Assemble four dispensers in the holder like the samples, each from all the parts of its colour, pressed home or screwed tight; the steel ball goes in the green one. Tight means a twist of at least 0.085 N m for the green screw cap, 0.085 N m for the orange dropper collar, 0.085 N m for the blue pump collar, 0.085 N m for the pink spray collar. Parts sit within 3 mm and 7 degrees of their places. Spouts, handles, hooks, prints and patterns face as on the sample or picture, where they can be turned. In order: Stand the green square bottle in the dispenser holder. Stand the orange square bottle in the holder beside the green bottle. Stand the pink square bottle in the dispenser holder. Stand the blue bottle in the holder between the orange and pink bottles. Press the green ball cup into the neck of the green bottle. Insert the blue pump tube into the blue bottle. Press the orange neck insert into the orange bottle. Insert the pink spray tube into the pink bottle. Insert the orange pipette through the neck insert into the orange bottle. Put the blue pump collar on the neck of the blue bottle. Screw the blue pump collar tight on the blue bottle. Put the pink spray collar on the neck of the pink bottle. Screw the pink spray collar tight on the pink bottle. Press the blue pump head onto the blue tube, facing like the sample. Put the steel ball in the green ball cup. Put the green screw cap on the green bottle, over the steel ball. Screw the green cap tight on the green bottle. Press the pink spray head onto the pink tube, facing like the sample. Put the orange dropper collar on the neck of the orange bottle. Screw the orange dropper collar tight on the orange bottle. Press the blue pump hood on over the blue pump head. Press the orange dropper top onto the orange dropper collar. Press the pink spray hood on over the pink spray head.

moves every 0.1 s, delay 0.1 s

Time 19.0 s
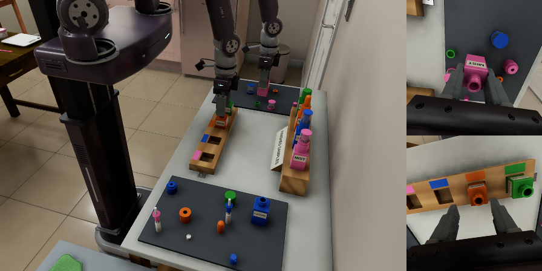C539 R521637459501600500531500595057e494515449 L563642511500600500537500593037e533521513

R511499442 L467485447
R512501440500499500500 L466490446
R512501440 L465491447499499501500
R511501442499500500500 L465491448
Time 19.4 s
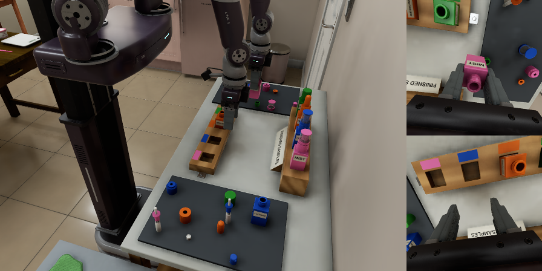C539 R526635434500600501530499595057e497514431 L549634489501600500536500593037e524511497

R511500442 L464491447
R511500441 L464491446500499500500
R511501440 L465493446
R512501440 L465496446499499501500
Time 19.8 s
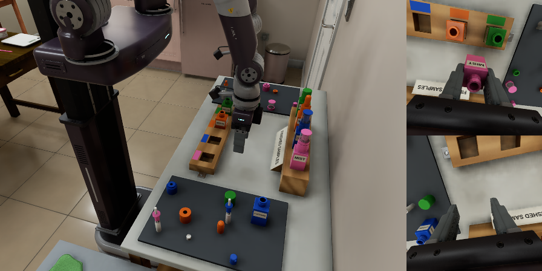C539 R531636409500600501530499595057e498516414 L534630467501600500534499594037e513507481

R512501441 L465502446
R512500442 L466508448
R511500447 L466513449
R509500455 L466516448499499500500
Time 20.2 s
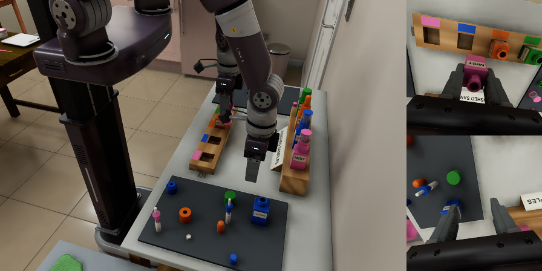C539 R536636382500600501530499595057e498522398 L519631444501600501533499594037e501509466

R506500468 L469518454
R503500483 L475519465
R502499493 L483518477
R501499499 L492513490
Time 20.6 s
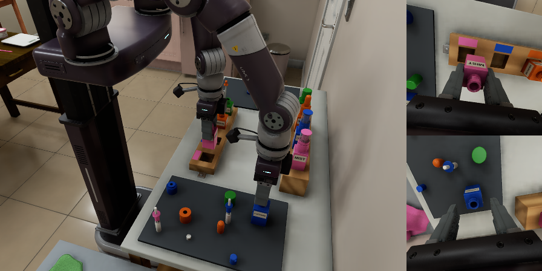C539 R539636367500600500530500595057e497528390 L506639424501600501532499595037e492520453

L497507498
hold
hold
hold
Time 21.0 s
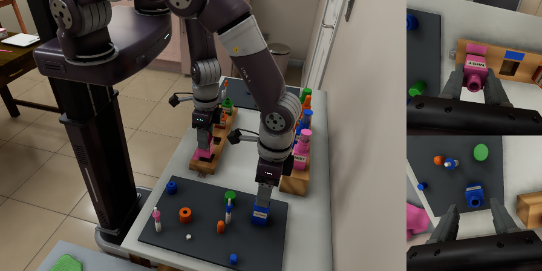C539 R540636366500600500530500595057e497528390 L504643421500600500532500595037e491524451

hold
hold
R499499503 L500499503
hold
hold
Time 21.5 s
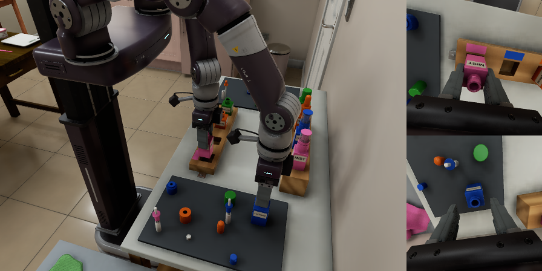C539 R540636367500600500530500595057e497528390 L504643421500600500532500595037e491523451

hold
R500506502 L501503500500499500500
R500515502 L503507499
R500523502 L503509499
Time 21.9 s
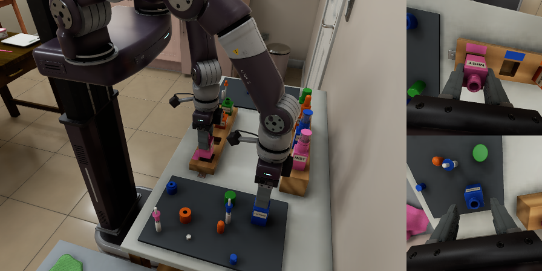C539 R540639367500600500530500595057e497529390 L505644421500600500531500595037e491524451

R500527501 L502510500
R499522501 L500511501
R499514501 L499513501
R500506501 L499510501
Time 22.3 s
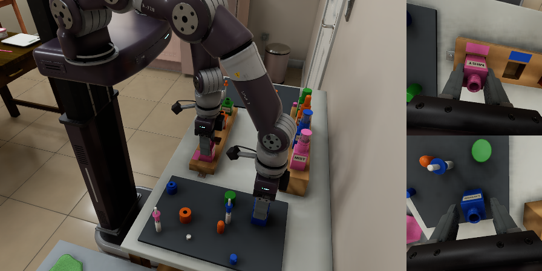C539 R540649367500600500530500595057e499539389 L506649421500600500531500595037e492529450

L499507502
hold
L499501502
R499499501
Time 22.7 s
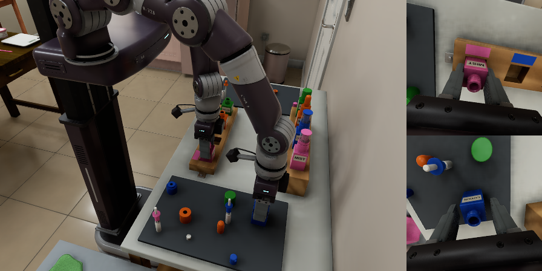C539 R540651367500600500530500595057e499540389 L506652421501600500531500595037e492532449

hold
R499499501500500500478 L499501501500499500513
hold
hold
hold
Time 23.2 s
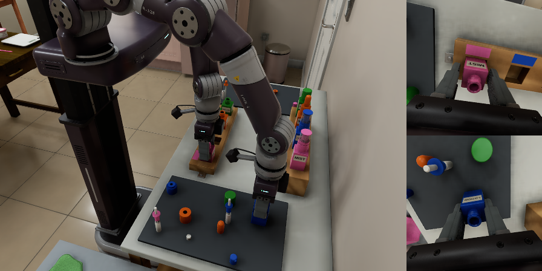C539 R540651367500600500530500595037e499540389 L506652421501600500531500595050e492532449

L499497502
R499499502500500500497 L499491502
R499497502 L500484501
R499491503 L500475501
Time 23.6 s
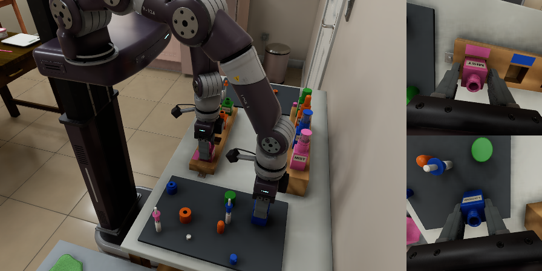C539 R540651367500600500530500595037e499540389 L506651421501600500531500595050e492531449

R498482506 L500469504
R493472517 L506470513
R488465529 L514476526
R484472543 L523489539
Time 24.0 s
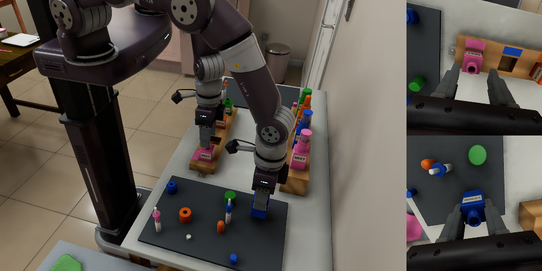C539 R539644370500600500530500595037e498532392 L507639423501600500531500595050e492520453

R481484553 L529500548
R479491557 L532504552
R478494558 L532505552500500500500
R478496558501501500500 L531507552
